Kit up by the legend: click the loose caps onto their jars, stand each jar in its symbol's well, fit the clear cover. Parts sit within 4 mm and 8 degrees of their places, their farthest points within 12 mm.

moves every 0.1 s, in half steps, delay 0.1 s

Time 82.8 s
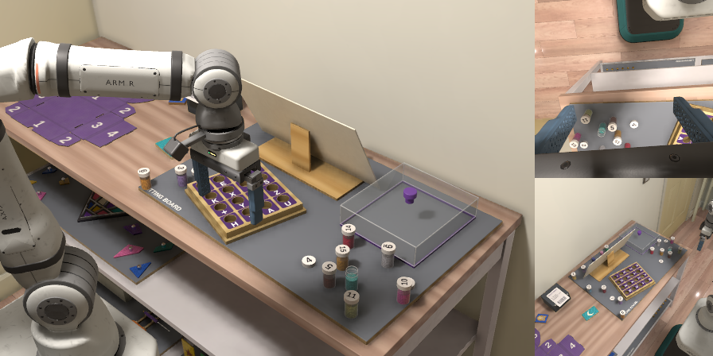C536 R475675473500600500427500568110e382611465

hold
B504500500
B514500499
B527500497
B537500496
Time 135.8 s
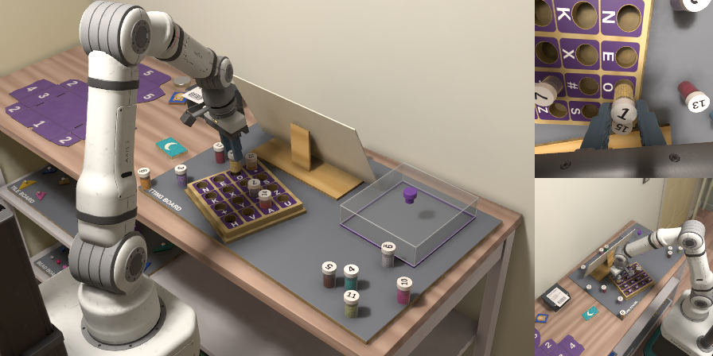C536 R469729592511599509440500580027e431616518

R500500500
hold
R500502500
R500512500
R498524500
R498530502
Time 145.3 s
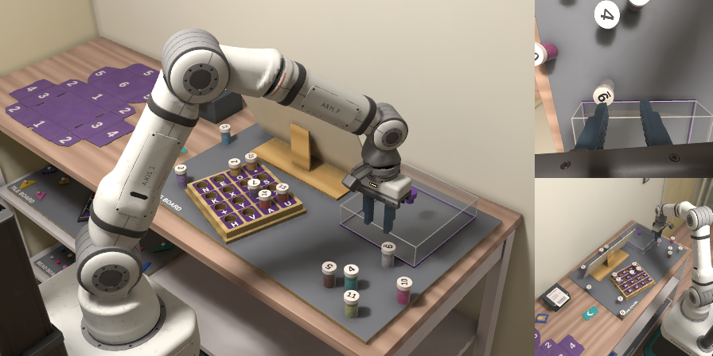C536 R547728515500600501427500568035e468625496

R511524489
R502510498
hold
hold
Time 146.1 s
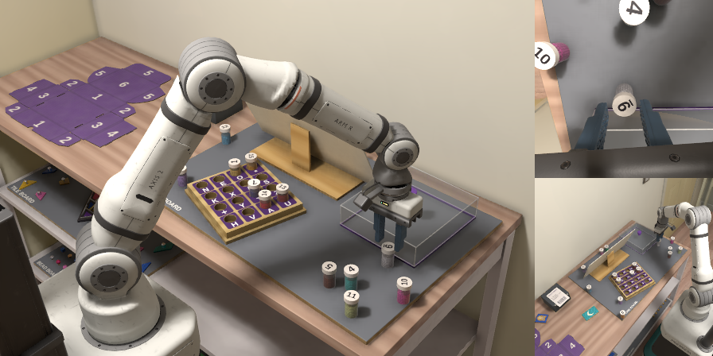C536 R549736512501600500427500568035e472627496

R498516500
R500508500
hold
hold
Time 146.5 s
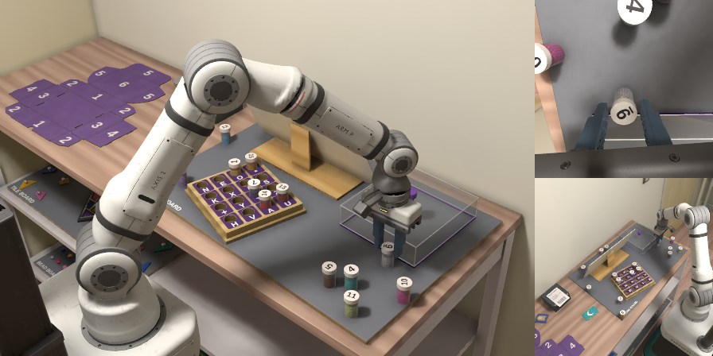C536 R549738512501600500427500568035e473628497

hold
R500500500500500502488
hold
R500500500500500500500
hold
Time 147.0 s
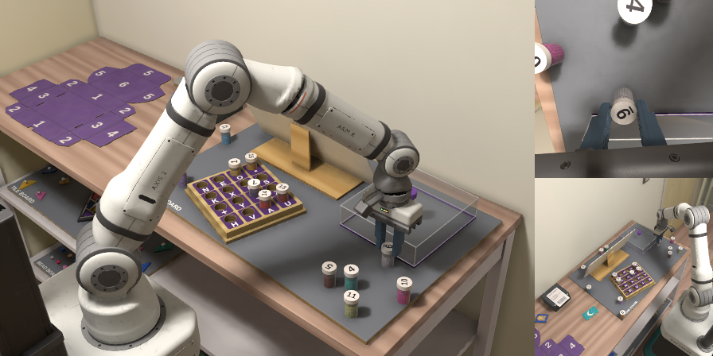C536 R549738512500600500427500568028e473628497

R492486503
R481464510
R458450524
R430452541
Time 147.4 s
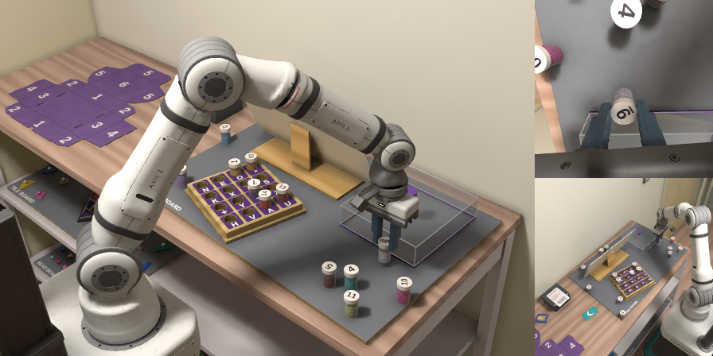C536 R543731516500600500427500568027e467624497

R411464553
R401474558
R399484558
R399490558
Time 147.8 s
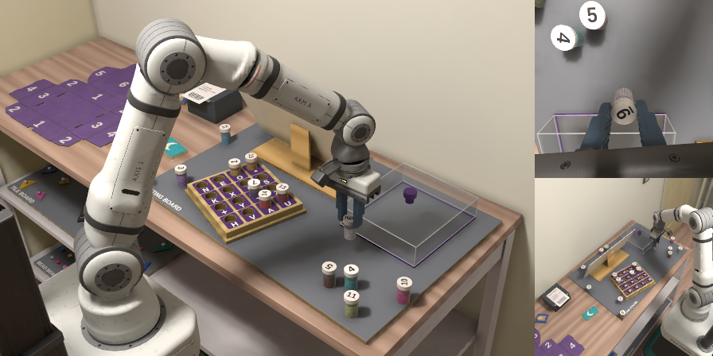C536 R523726527501600500427500568027e452617498

R399494558
R399496558
R399500558
R399502558
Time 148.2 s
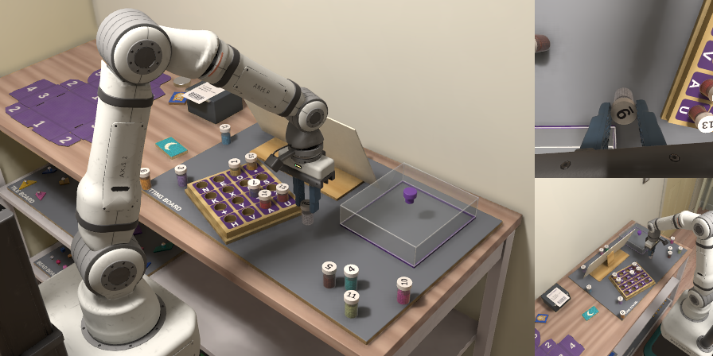C536 R502726539501600500427500568027e439613499

R399504558
R397504558
R407506553
R426510545
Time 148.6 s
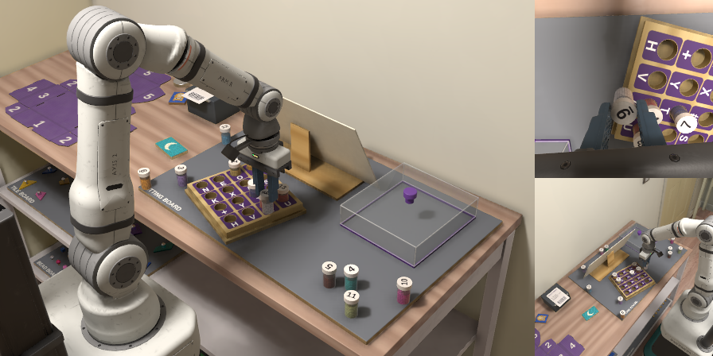C536 R483727549501600500427500568027e430611498

R453512531
R477512514
R494508503
R500504500
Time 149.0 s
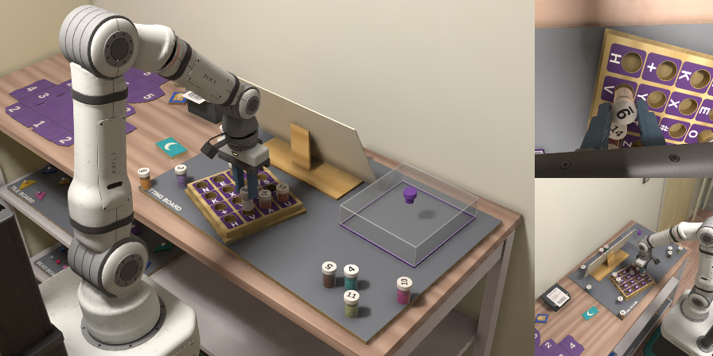C536 R477729553500600500427500568027e429611499

hold
hold
hold
R500514500
R500526500
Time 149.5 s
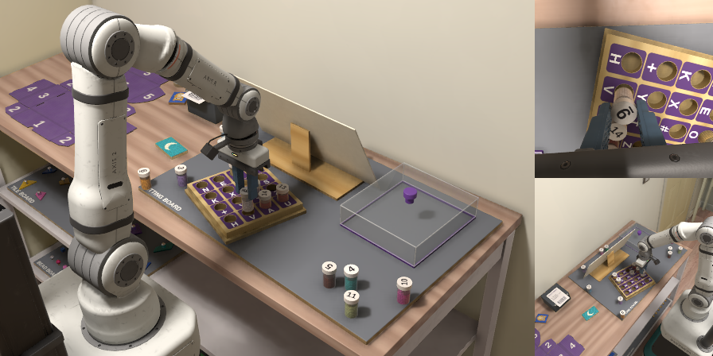C536 R477729553500600501427500568027e429611500

R500532500
R500526500
R500516500
hold
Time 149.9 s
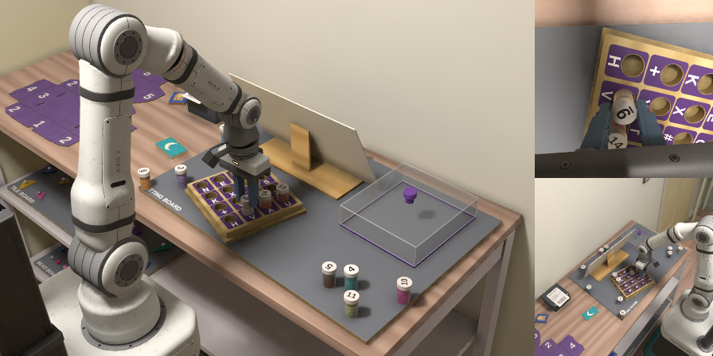C536 R477735553500600500427500568027e432612503

hold
hold
R500500500500500500510
R500500500500500500508
hold
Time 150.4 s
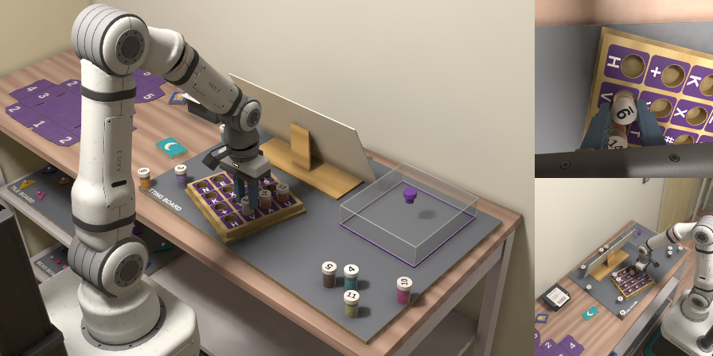C536 R477735553500600500427500568031e432612503

hold
R500484498
R502456496
R516442474
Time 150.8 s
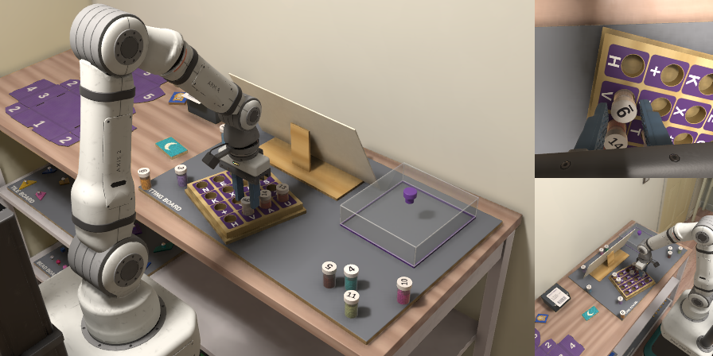C536 R477730553500600501427500568035e430612501

R539448442
R556466416
R563478406
R563486404
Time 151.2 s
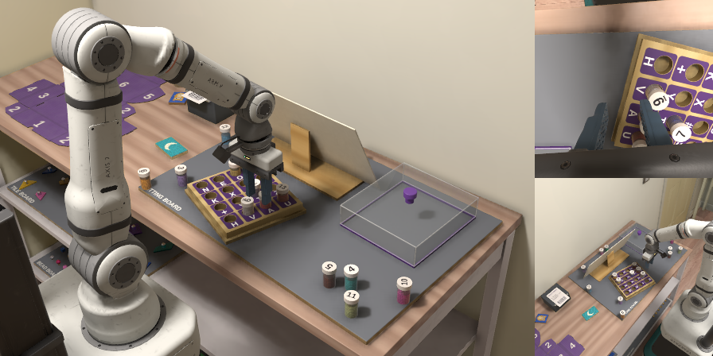C536 R487723538500600501427499568035e426610493

R565492403
R565494401
R565498401
R565500401
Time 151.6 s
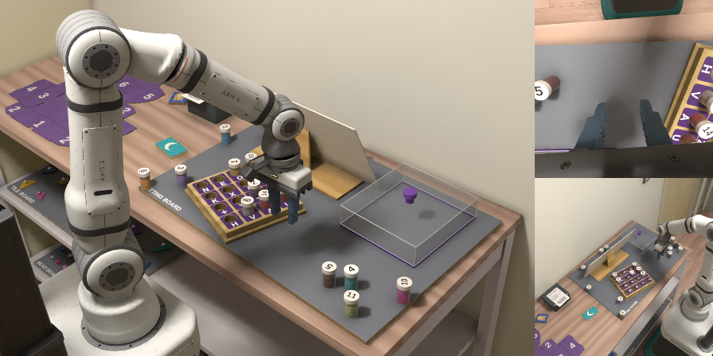C536 R501722518500600501427499568035e429610490

R565504403
R567508403
R565512401
R565518403
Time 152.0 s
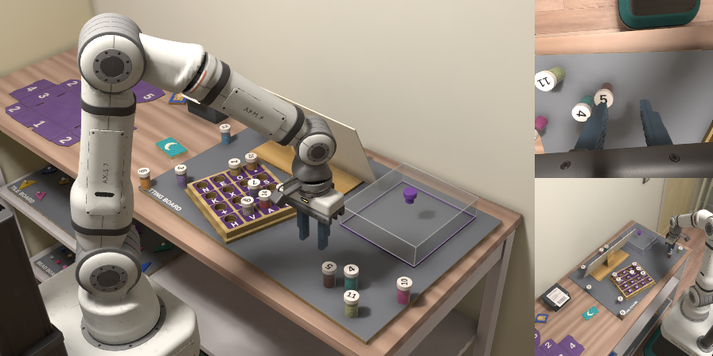C536 R514723498500600501427499568035e438612488

R563524404
R556534416
R542540436
R527538463
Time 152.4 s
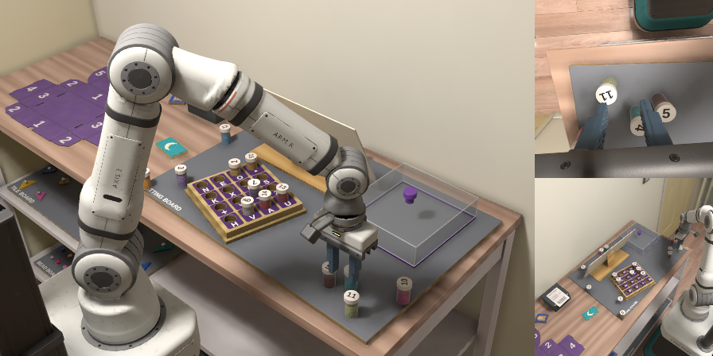C536 R526729481500600501427499568035e450616484

R511526485
R504514496
hold
hold
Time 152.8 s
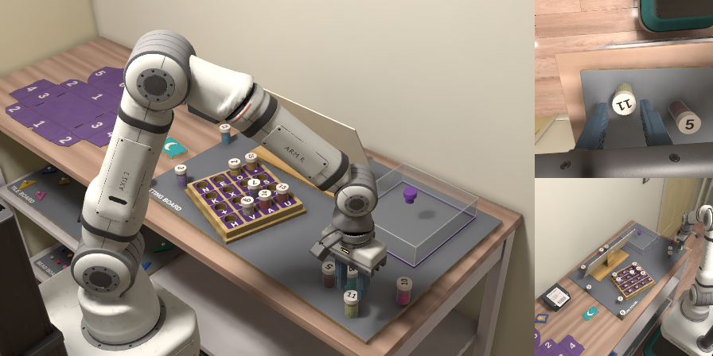C536 R527733479500600500427500568035e454617483

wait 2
R498512500
R498526500
R500526502
R500518502
